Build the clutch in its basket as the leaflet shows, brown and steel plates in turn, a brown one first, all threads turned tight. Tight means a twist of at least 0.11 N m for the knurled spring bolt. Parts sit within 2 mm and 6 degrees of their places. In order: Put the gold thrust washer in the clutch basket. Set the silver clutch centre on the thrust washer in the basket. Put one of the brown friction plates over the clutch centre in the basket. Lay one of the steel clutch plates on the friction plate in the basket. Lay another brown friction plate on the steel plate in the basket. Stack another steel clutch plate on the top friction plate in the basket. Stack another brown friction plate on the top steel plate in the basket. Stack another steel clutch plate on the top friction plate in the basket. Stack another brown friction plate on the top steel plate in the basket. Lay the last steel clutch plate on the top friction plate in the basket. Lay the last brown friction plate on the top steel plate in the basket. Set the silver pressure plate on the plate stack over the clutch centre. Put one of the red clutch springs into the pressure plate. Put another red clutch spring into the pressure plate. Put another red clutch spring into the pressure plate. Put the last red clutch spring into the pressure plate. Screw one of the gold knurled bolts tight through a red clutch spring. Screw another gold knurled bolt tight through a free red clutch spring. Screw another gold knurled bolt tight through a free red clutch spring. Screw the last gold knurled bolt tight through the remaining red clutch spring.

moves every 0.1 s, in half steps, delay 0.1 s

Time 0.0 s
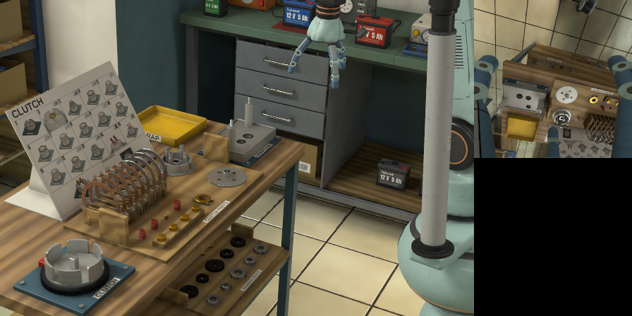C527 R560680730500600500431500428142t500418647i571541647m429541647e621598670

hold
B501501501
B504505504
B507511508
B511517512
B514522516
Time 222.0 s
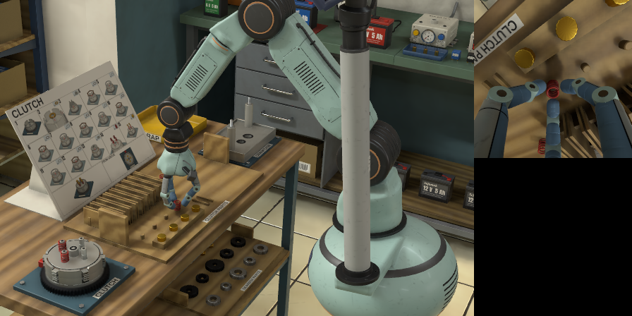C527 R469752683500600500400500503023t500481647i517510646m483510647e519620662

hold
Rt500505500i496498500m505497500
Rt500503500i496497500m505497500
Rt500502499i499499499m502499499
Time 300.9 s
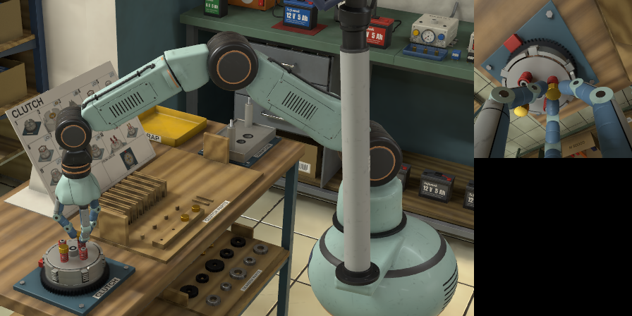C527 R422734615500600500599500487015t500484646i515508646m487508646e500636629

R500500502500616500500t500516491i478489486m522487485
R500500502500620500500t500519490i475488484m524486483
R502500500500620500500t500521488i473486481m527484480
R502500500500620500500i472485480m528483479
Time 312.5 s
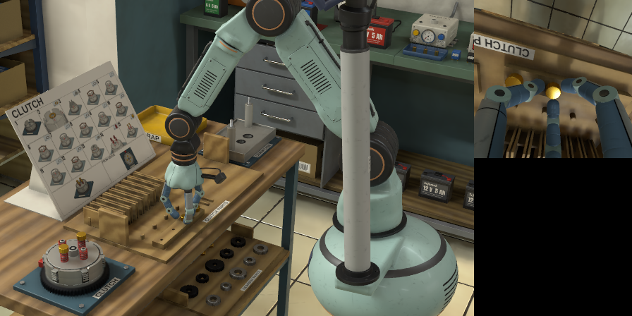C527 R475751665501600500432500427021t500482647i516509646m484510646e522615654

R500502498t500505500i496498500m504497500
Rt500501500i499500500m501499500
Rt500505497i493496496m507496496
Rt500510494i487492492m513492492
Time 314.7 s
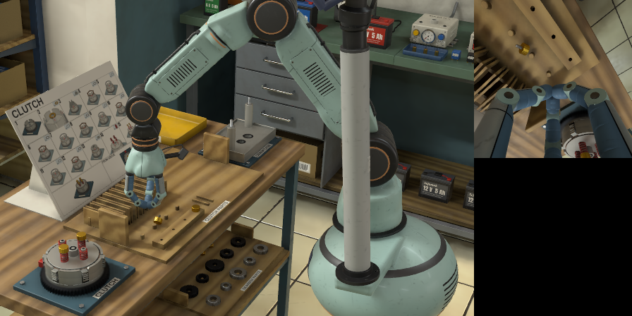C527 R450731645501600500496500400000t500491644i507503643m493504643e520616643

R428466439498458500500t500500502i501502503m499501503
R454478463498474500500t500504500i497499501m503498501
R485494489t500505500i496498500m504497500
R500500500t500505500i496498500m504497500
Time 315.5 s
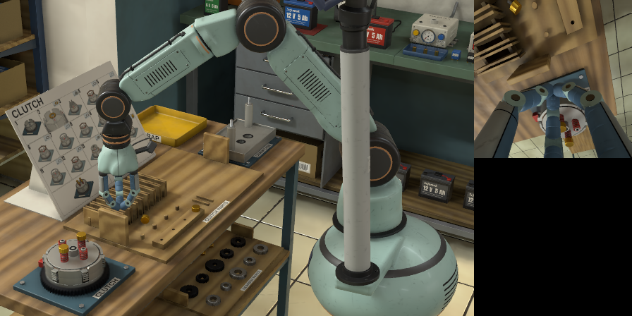C527 R440727636501600500517500401000t500493647i507504647m494504647e515619639

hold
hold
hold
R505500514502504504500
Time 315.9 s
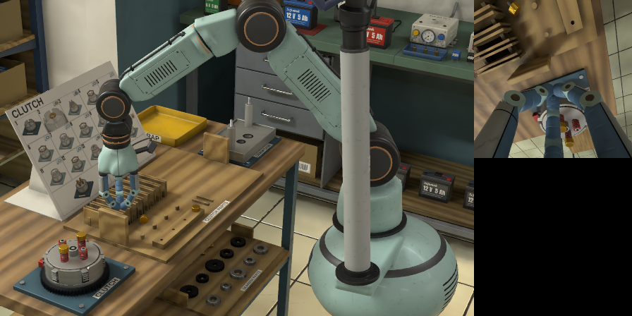C527 R440727636501600500517500401000t500493647i507504647m494504647e515619639

R512502533502506506500t500502499i497498498m503498498
R522512556503508508500t500495499i503502499m497502499
R529526576505510510500t500491499i507504499m493504499
R532540584505512510500t500492500
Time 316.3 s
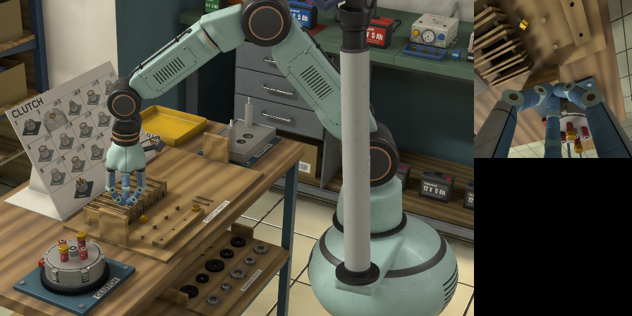C527 R444730648495600502510503401005t500489646i509505646m491505646e519616644

R534546587503512510500m495503500
R532550582505512510500
R529550570507512513500
R519542547507512513500
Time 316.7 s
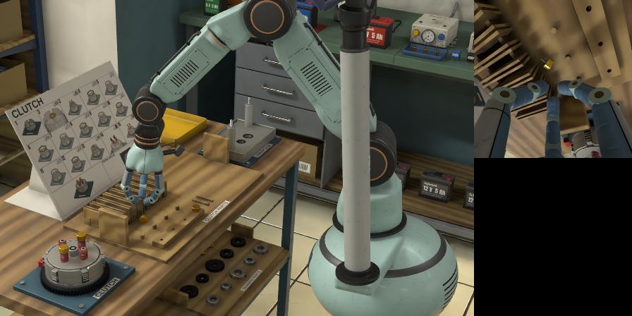C527 R451740665487599506501506400016t500484647i514508646m487508646e520616650

R510530523505512512500
R504516506503508508500
hold
R500500500
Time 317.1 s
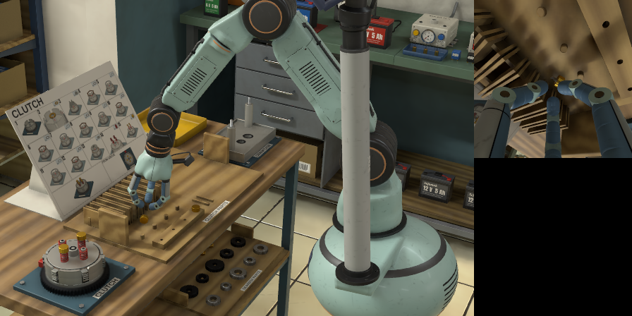C527 R452744668481598509495509401016t500484647i514508646m486508646e520616651

hold
hold
R500512500500498498500
R500522500502496498500
R498526500502496500500
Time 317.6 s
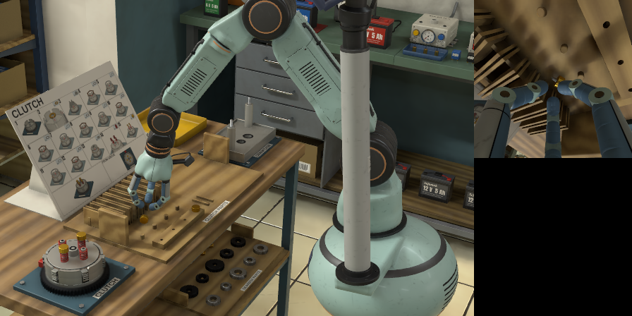C527 R452746668482598510496509401016t500484647i514508646m486508646e519618652

R500524498500496500500
R500518500
R500512500
R504506500
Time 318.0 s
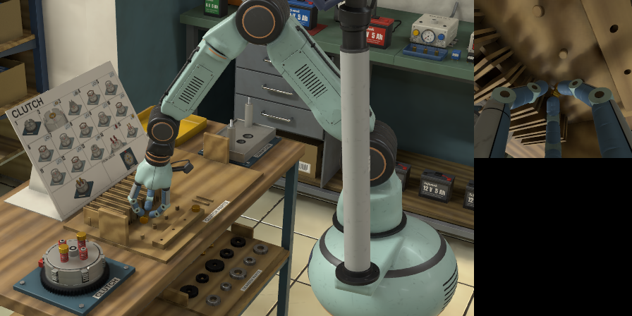C527 R452750668482598510498509400016t500484647i514508646m486508646e516620652

R508504501
R512502501m500501501
R514502501
R516504501
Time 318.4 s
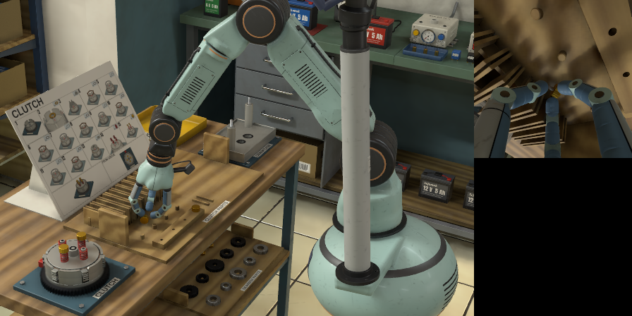C527 R454750668481598509498509400016t500484647i514508646m485508646e518619652

R516504501
R514504501
R512504501
R514504501
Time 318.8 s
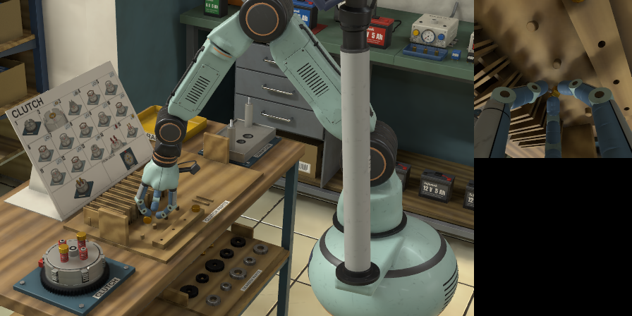C527 R457750668481598509498509400015t500484647i514508646m487508646e519618652

R514504501m498501502
R514504501
R514504501m498502502
R510504501m497502502
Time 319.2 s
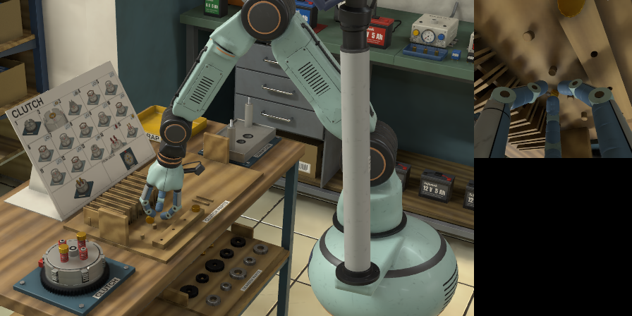C527 R460751668482598510498509400015t500484647i514508646m487507647e520617652

R506502500m499501500
R496492500m500500499
R488482499
R484478499
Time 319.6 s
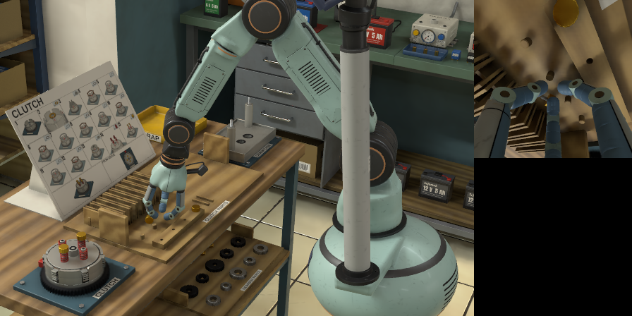C527 R460750668482598510498509400016t500484647i514508646m486509647e521616652

R484480499
R488488499
hold
R500500502
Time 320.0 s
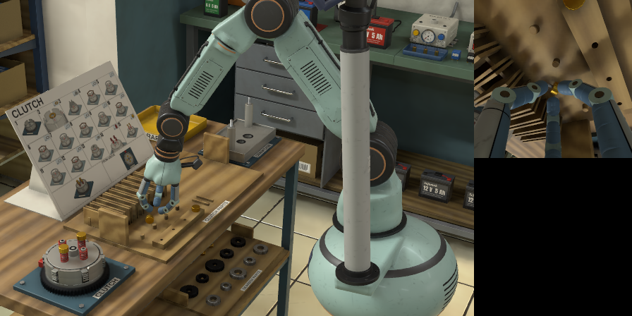C527 R457746668482598510498509400016t500484647i514508646m486509647e521616652

hold
hold
hold
R498500498512498497500t500494500i506503501m495503500
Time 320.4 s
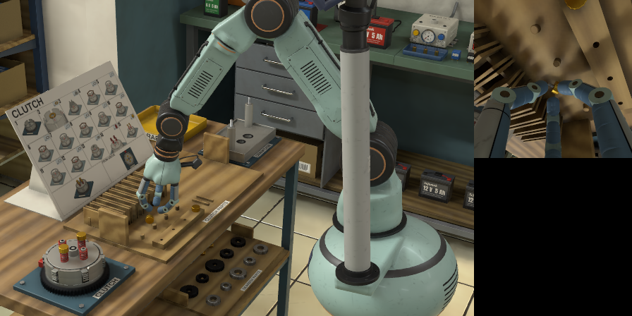C527 R458746668482598510498509400016t500484647i514508646m486509647e521616652

R496500494524498496500
R493502489532496494500i505503500
R491502489537496492500
R489500491541496493500
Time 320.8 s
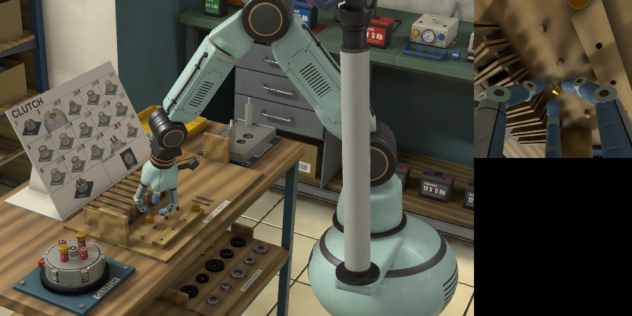C527 R457747667486594530502531405028t500478647i519511647m481511647e518617646

R489500491541496493500
R489500491541496493500
R491502489541496493500
R493502491534496494500
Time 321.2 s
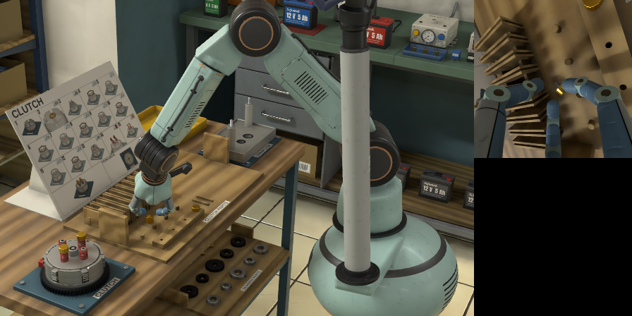C527 R455747666490582556508557418029t500478647i520511647m481511647e511623637

R494502494526496496500
R496502496516498497500
R500502498
hold
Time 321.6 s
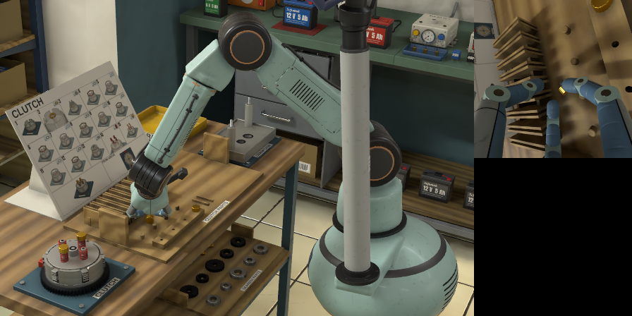C527 R454747665491574566510567427029t500478647i520511647m481511647e507627633

hold
hold
R502508502
R502516504500502500500
R502522504
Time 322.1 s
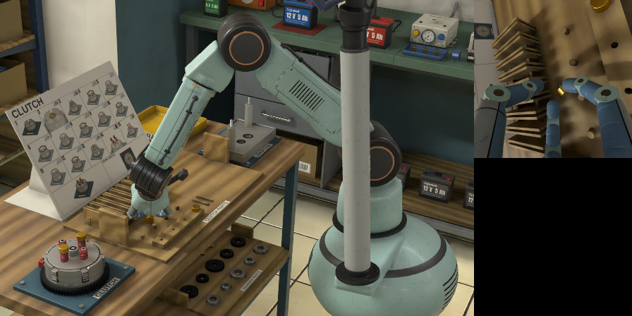C527 R454748666491574566510567426029t500478647i520511647m481511647e506628633

R502522504500502500500
R502518504
R500512502
R500506500
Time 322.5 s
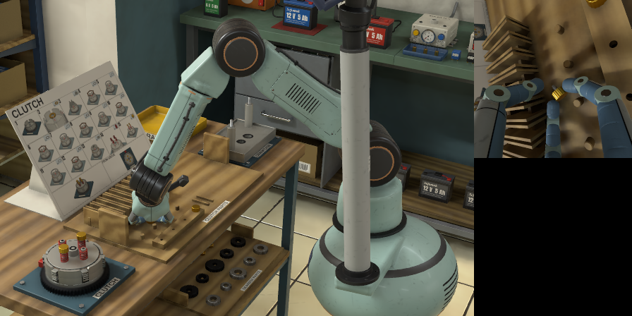C527 R454752666492574566510567426029t500478647i520511647m481511647e504631633

R500502500
hold
Rt500506500i496498500m505497500
hold
Rt500506500i496498500m505497500
